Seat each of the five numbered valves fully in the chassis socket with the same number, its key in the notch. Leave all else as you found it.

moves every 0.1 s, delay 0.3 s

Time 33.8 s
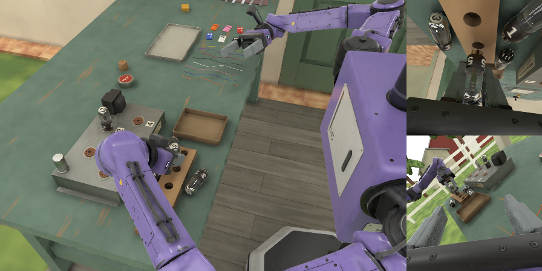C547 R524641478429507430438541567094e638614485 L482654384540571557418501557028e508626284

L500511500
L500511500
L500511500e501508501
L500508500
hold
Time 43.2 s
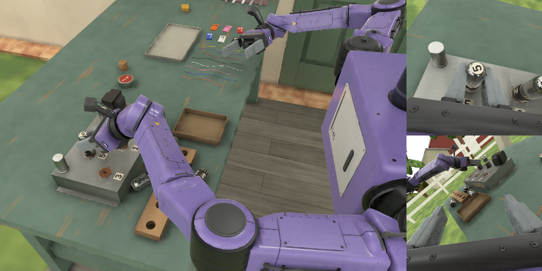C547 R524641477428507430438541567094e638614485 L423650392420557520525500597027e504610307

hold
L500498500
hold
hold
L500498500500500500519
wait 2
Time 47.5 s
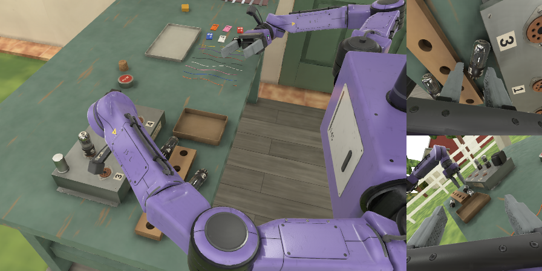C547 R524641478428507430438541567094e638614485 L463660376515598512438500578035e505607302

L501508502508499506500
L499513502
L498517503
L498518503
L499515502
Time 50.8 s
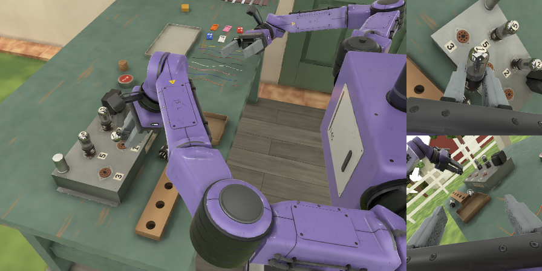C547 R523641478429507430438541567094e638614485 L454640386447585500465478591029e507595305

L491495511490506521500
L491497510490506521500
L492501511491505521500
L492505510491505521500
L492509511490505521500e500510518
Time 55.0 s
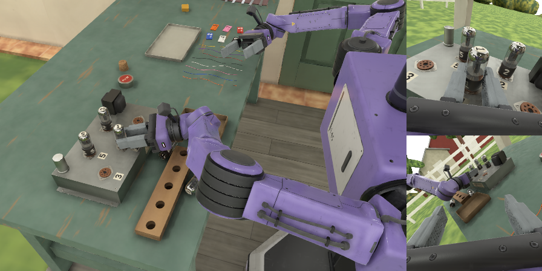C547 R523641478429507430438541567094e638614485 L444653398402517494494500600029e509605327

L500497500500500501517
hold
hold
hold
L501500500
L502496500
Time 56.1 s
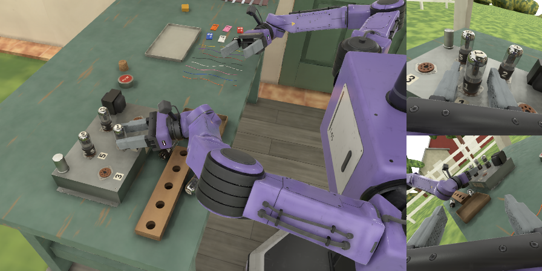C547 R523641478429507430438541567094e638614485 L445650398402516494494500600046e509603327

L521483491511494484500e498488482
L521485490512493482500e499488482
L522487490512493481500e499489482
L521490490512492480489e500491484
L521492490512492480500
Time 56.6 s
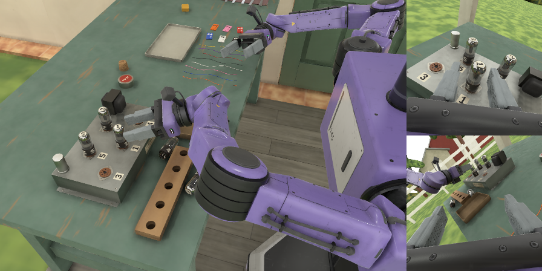C547 R524641478429507430438541567094e638614485 L452642396405530492490493599046e509597321

L520495490512492480500
L519499491513493480500
L518502491513493480500
L517504491513493480500e498501482
L516504491512493480500e498503482
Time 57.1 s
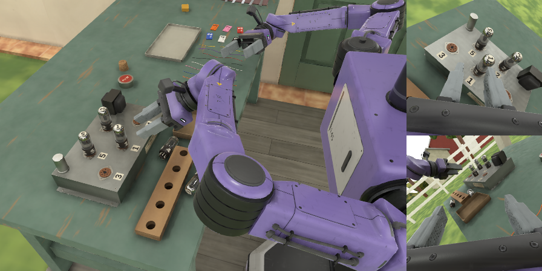C547 R524641478429507430438541567094e638614485 L461637391419558490475480595035e508592314

L517504491512493480500e498504481
L517504492512493481500e498505482
L517504492512493481500e499505480
L517504492512493481500e499507481
L517503492512493480500e499508481
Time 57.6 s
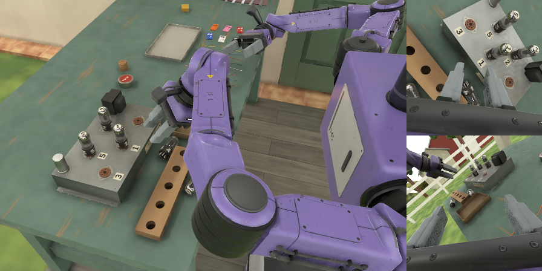C547 R524641478429507430438541567094e638614485 L469638387440580497458473587035e508592306

L517503492512493480500
L517502492512493480500
L518504492512493480500
L518505493512493481500
L517508493512493481500
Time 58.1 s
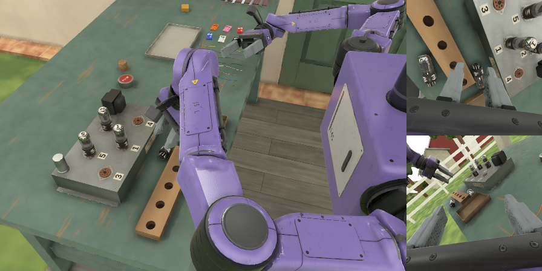C547 R524641478429507430438541567094e638614485 L476640384466594508441472576035e507595297

L517511493513493481500
L517514493513493480500e502525476
L517517493512493480500
L517519493512493480500
L517521493512493480500
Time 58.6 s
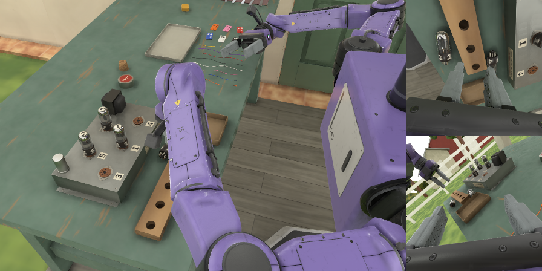C547 R524641478429507430438541567094e638614485 L484642381492597524426479564035e508600287

L517522493512494481500
L516523493512494482500
L513523494510495485500
L509521496507496489500e507523488
L505515498504498494500
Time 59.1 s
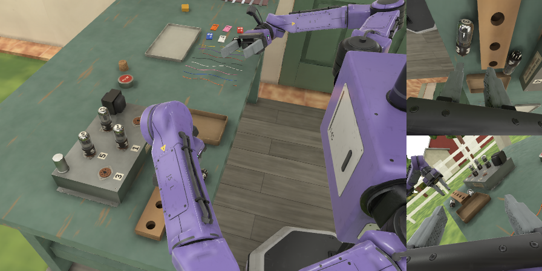C547 R524641478429507430438541567094e638614485 L492651378517589542416492553035e510612276

hold
hold
hold
L501502499502502504500
L502503498505505508500
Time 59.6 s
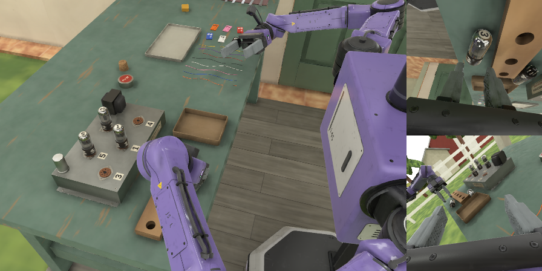C547 R523641478429507430438541567094e638614485 L495659376528581552412500548035e513621271

L504504497507507511500
L504504497507507511500
L502509499504505508500
L499513501502502504500
L498517502
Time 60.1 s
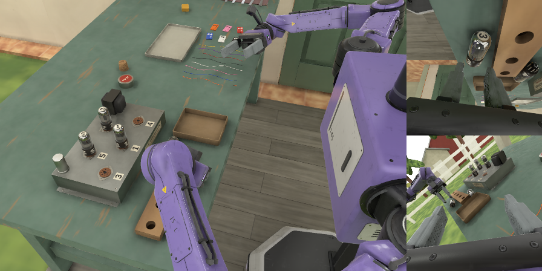C547 R524641478429507430438541567094e638614485 L496660376524580554415491551035e514622268

L498517502
L498515501
L499511501
L499506501
hold
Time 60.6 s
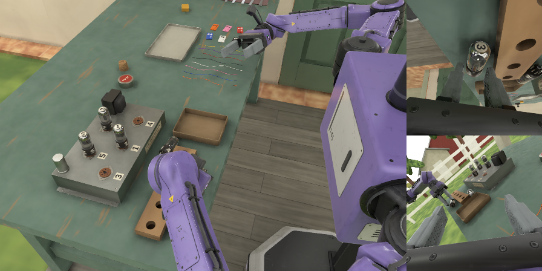C547 R523641478429507430438541567094e638614485 L496665376521580557418483554035e516625267

hold
L500500500500500500465
hold
hold
hold
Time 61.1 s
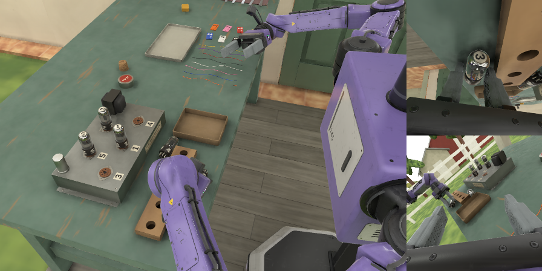C547 R524641478429507430438541567094e638614485 L496668376521580557418483554035e516626267

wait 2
L500497500e501503499
L500494500499500501500
L498488499496499502500
L496484499492499504500
L493482498486498506500
L492482498482497508500
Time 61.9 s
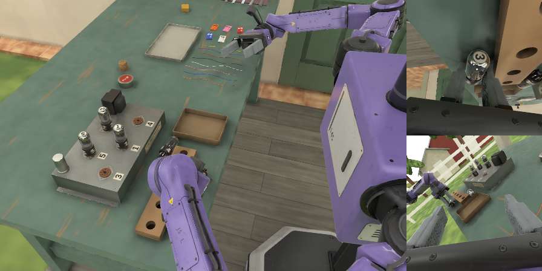C547 R523641478429507430438541567094e638614485 L496667376521580556418483554029e516626267

L491483498480497510500
L490485497479497511500e488467526
L490488496478497511500e489469530
L490491496478497510500
L490494497478497510500
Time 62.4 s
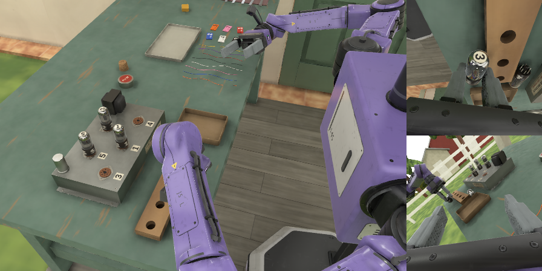C547 R523641478428507430438541567094e638614485 L493659375509592537418487555029e511615273

L490497497479497510500
L490498496479496511500
L490498496479496511500e498477537
L490498496478497510500
L490498497478497510500
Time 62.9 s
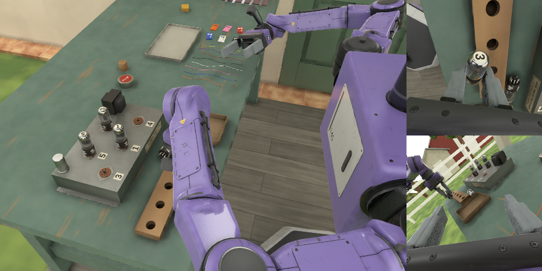C547 R523641478428507430438541567094e638614485 L488656374493600505417492555029e508602287

L490498497479497510500
L491497496479497511500
L491497496479497510500
L491497497479497510500e509488542
L491498497479497510500e510492543
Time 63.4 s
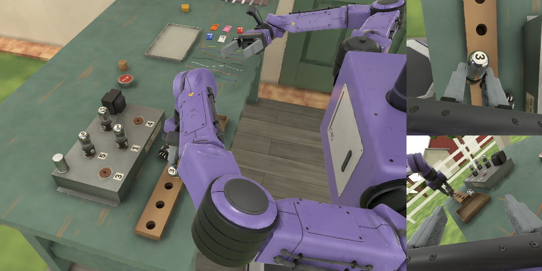C547 R523641478428507430438541567094e638614485 L484656372479594472415496552029e508592304

L491499497479497511500e512495543
L491501497479497511500e514498543
L492501498480497510500e514502542
L493502499482498508500e513505536
L495501499486498506500e510506527
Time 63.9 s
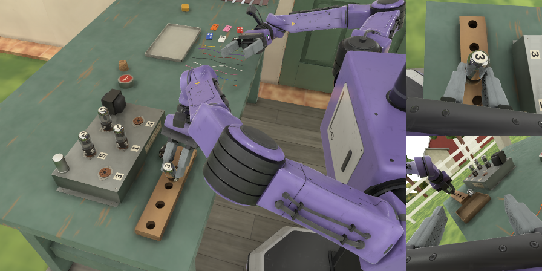C547 R523641478428507430438541567094e638614485 L479655370467575443413499549029e512586322

L497501499492499504500e506504516
hold
hold
hold
L501504501
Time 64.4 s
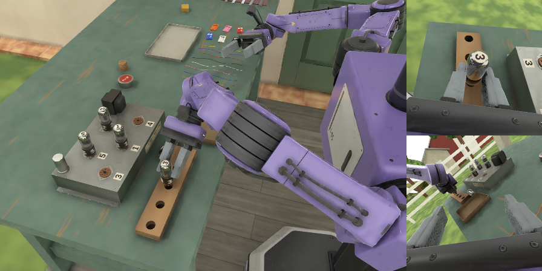C547 R523641478428507430438541567094e638614485 L477655370463557427411500546029e517588336

L501507501
L501510500
L500511500
L500512500
L500512500
hold
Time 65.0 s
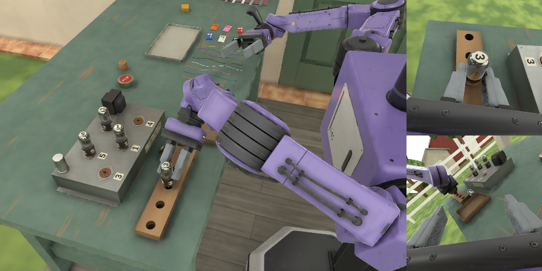C547 R524641478428507430438541567094e638614485 L477657370462557427411500546029e517589337

hold
L500501500
hold
hold
L500501500500500500534
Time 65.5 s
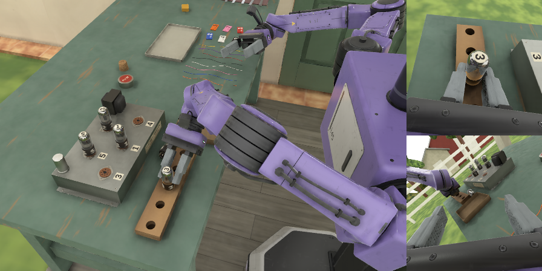C547 R524641478428507430438541567094e638614485 L477661370462557427411500546029e517591338

hold
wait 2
L500499499500501500500
L499498499500504500500
L498496499500508499500
L497494500500514499500e493496482
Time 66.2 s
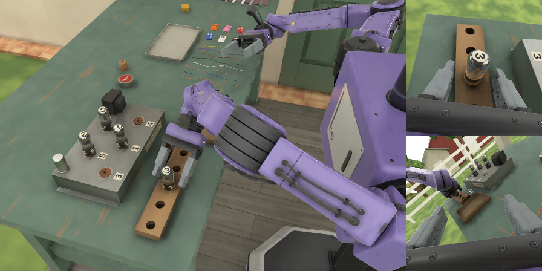C547 R524641478429507430438541567094e638614485 L477662370462557427411500546063e517591338

L497493500500518500500e491496477
L496493500500521500500e489498472
L496493500500523500500
L496493500500523500500
L496494500500523500500
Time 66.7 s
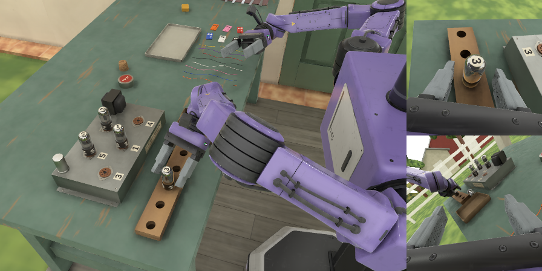C547 R524641478429507430438541567094e638614485 L476659370448557437423500564063e514590330

L497495500500522500500e490506467
L497497501500522500500e490510466
L497498501500523500500
L497499501500523500500
L498499501500523500500e493516463
